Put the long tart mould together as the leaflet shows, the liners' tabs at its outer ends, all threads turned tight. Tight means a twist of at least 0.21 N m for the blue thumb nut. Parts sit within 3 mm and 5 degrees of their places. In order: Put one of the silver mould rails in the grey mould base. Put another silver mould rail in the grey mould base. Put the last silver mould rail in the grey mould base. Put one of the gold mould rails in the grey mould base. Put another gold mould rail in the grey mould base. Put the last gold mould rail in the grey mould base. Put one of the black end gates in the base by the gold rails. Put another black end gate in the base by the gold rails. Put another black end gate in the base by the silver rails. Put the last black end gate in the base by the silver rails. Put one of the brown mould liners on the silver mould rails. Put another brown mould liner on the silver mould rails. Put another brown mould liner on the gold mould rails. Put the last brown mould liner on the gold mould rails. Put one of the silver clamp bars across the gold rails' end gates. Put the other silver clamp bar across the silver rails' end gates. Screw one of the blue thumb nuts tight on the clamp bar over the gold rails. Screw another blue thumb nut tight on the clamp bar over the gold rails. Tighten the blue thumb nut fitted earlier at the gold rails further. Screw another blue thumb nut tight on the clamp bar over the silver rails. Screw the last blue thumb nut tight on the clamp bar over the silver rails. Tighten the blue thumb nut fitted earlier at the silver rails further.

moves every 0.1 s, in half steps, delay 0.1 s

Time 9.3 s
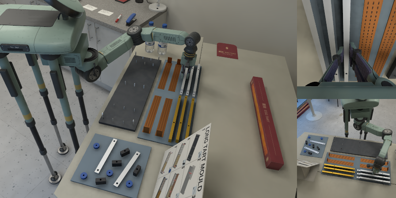C544 R568729532500600500403500525013e491689574

R493432500
R483422503
R458434508
R431458513
R406480518
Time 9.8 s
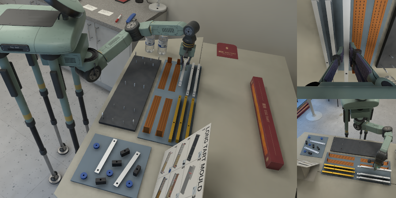C544 R562713533500600500403500525013e488681573

R391492518
R383498520
R379500522
R379500522
R380500520
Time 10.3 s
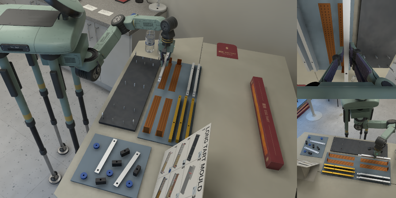C544 R533712539501600500403501525013e467680589

R377500521e395494538
R376500523e377480528
R380498520e383492523
R391500518e402514521
R404510517e408516515
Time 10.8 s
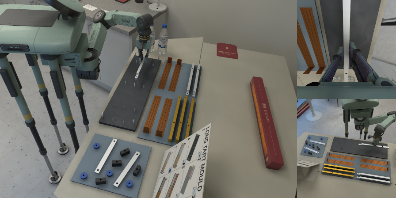C544 R501712544501600500403501525013e438680599

R422518515e410500502
R455530506e438498499
R484536502e474508502
R497526501
hold
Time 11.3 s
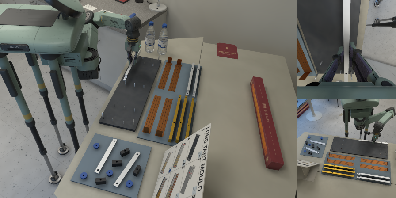C544 R487719546500600500403500525013e420682601

R500498500
hold
hold
R502502501
R501504503
R499508502
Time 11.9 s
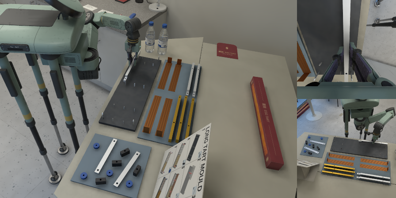C544 R488720546500600500403500525013e420683601

R500508500
R500510500
R500510500
R500508500
R500508500
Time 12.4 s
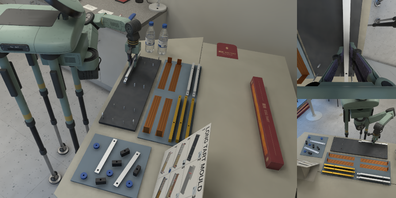C544 R488722547500600500403500525013e420684601

R500508500
R500510500
R500510500
R500508500
R500508500
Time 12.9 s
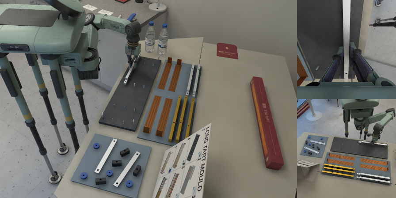C544 R488725547500600500403500525013e420686602

R500508500
hold
R500500500
hold
hold
R500500500500500500510
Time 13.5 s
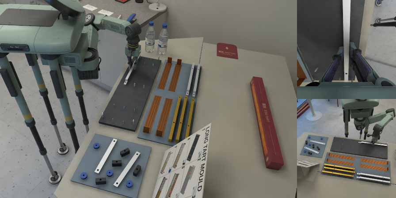C544 R488727547500600500403500525013e420687602

hold
hold
hold
hold
hold
R498480499
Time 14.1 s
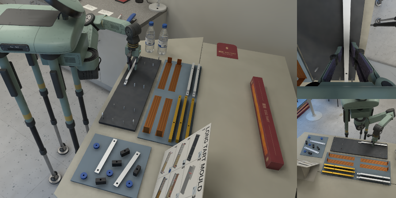C544 R488727547500600500403500525024e420687602

R503458499
R518444498
R538444494
R566464489e559460484
R591484484e580464482
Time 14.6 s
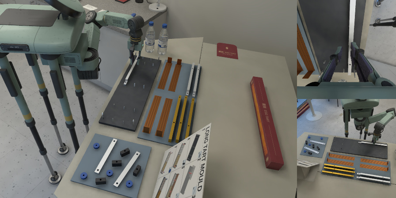C544 R493715546500600500403500525024e424681601

R608496479e597472478
R618500478e603478473
R624502477
R625502479
R627502480
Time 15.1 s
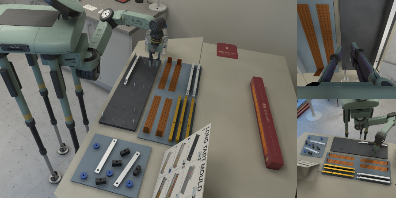C544 R523714540499600500403499525024e450674594

R625502479
R627502477
R624502477
R620502480
R617502480
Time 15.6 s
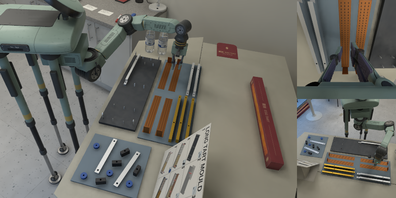C544 R556714535499600500403499525024e478674579

R602508482
R579518486
R548530494
R523538498
R507528500
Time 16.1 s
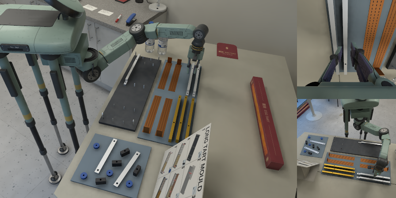C544 R577719531499600500403499525024e495679562

hold
hold
hold
R500514500
R500526500
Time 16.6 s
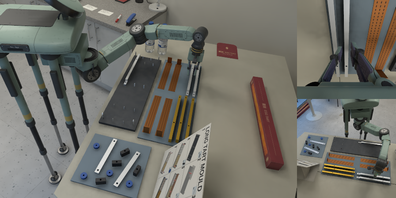C544 R577721531500600500403500525024e495680563

R500532500
R500530500
R500526500
R500520500
R500510500
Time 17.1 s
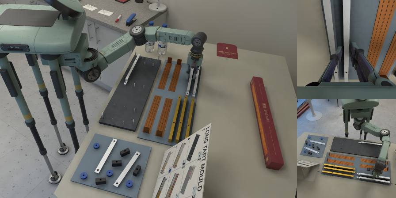C544 R577729531500600500403500525024e495684565

hold
hold
R500500500500500500476
hold
hold
hold
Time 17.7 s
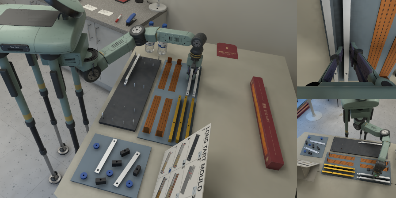C544 R577730531500600500403500525016e495684566

hold
hold
hold
hold
hold
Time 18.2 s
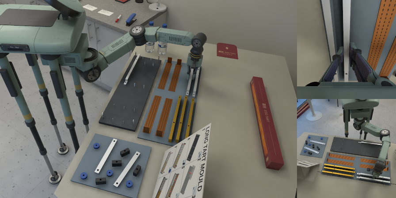C544 R577730531500600500403500525013e495684566

hold
R500476500
R498452499
R490426500
R478420504
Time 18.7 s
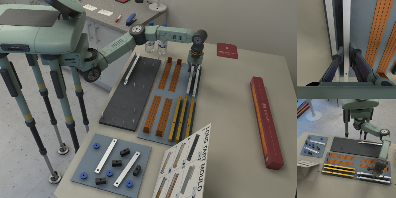C544 R577723531500600500403500525013e495682565

R450438510
R419464513
R391486518e416474574
R376494520
R370498521
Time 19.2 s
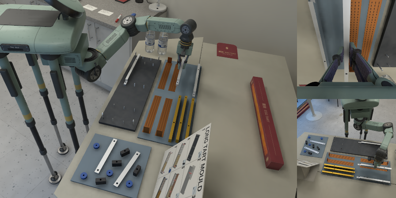C544 R558712534501600501403501525013e483674574

R367500521
R367500521
R370500521
R376500520
R376502520e406526543
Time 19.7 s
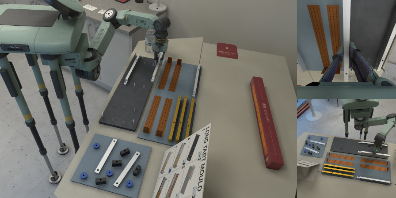C544 R523712539501600501403501525013e455672591

R394506518
R416516513
R449530507
R479540503
R497528501
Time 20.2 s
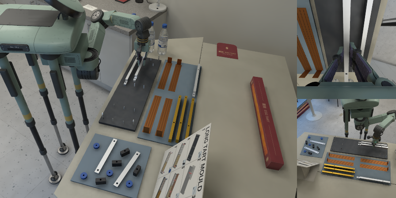C544 R501717543501600500403501525013e435679599

R500510500
hold
hold
hold
R500502500
R502504501
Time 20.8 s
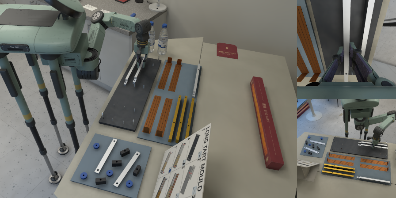C544 R501720543500600500403500525013e435681600

R501508503
R500508500
R500508500
R500508500
R500510500
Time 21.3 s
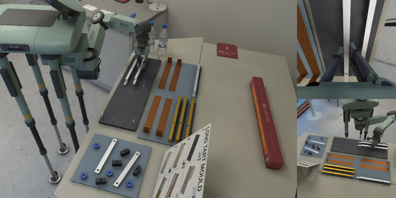C544 R501722543500600500403500525013e435682600

R500510500
R500508500
R500508500
R500510500
R500510500
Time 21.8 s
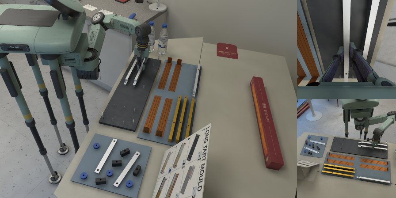C544 R501725543500600500403500525013e435684601

R500508500
R500508500
hold
hold
R500502500500500500510
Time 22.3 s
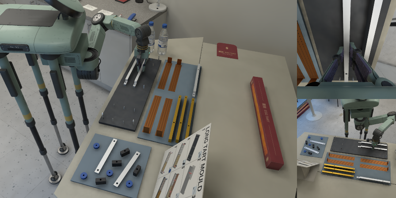C544 R501727543500600500403500525013e435685601

hold
hold
hold
hold
hold
R498476499
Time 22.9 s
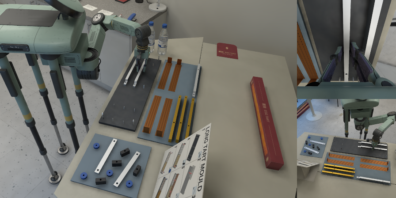C544 R501728543500600500403500525023e435685601

R503452499
R522440496e517464485
R546444492
R577464487
R602488482
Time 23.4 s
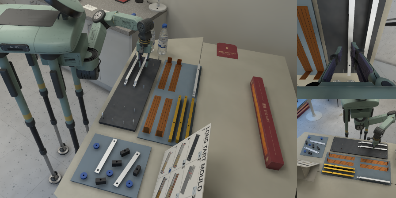C544 R506716542500600500403500525024e439678598

R620500480
R628502478
R633500479
R635500478
R634502477
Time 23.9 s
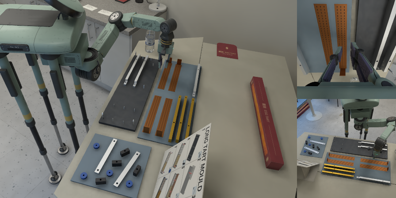C544 R537714537499600500403499525023e466675587

R631502477
R631502477
R631504477
R614508481
R592514485
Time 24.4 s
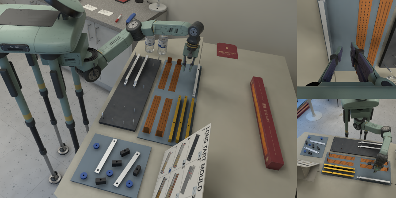C544 R572714531498600499403499525024e493678565

R556528492
R528540497
R511532502
hold
hold
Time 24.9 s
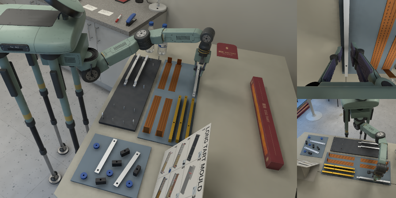C544 R586721529499600500403499525024e502683553

hold
R501512498
R501524498
R500532500
R500532500
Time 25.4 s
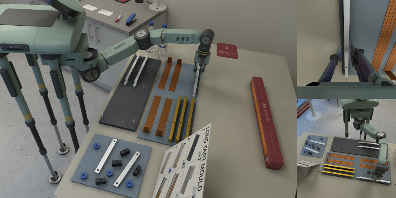C544 R586723528500600500403500525024e502684554

R500526500
R500518500
R500510500
R500504500
hold
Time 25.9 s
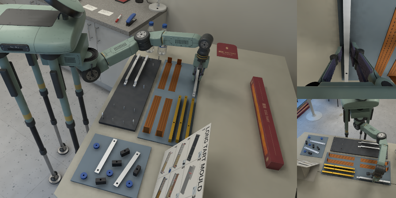C544 R586729529500600500403500525023e502687556

R500500500500500500476
hold
hold
hold
hold
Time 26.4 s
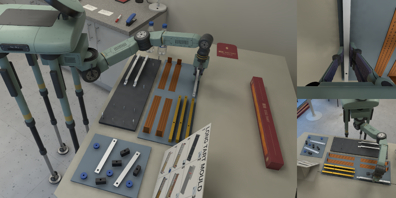C544 R586730529500600500403500525014e502687556

hold
hold
hold
hold
hold
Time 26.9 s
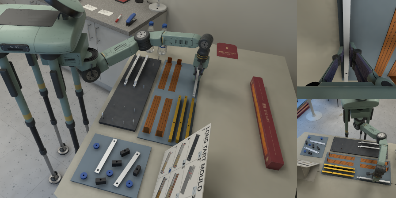C544 R586730529500600500403500525013e502687556

R500476500
R497450501
R488426499
R474418502
R446440509
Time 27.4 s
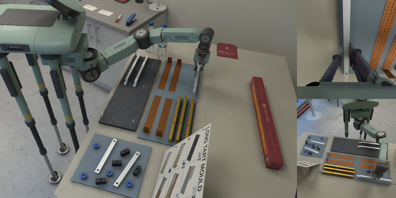C544 R585718528500600500403500525013e502683554

R414466517
R393486519
R387494518e419480585
R385500517e417484577
R388500516e416488567
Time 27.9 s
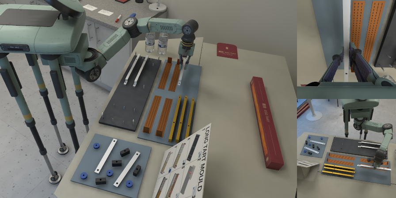C544 R560712533501600501403501525013e485675573

R387498518
R387498518
R387500518
R387502518
R395506516
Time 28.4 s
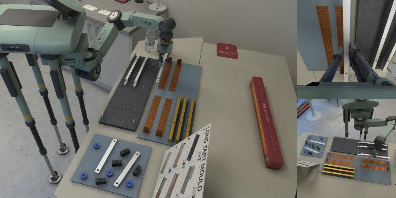C544 R530712537501600501403501525013e462673588

R411514514
R446530509
R477540502
R496528499
R498510499
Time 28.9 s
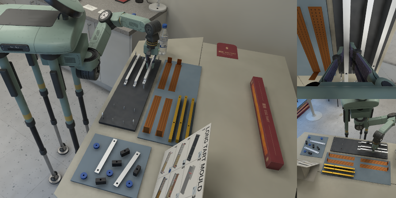C544 R514719539500600500403500525013e447677596

hold
R500498500
hold
R500500500
R500504500
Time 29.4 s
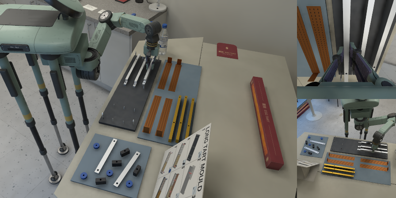C544 R515720539500600500403500525013e447678596

R500508500
R500510500
R500508500
R500508500
R500508500
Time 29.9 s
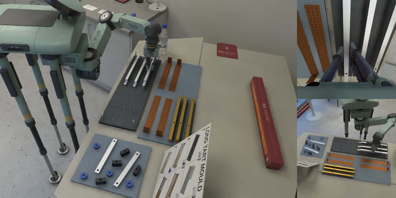C544 R515722539500600500403500525013e447679597

R500510500
R500510500
R500510500
R500508500
R500508500
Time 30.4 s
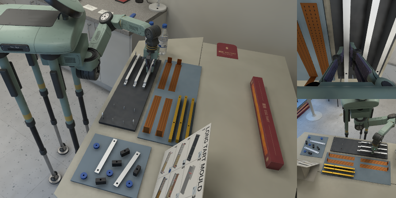C544 R515725539500600500403500525013e447681597

R500508500
R498508499e494498501
R498504499
R500500500
hold
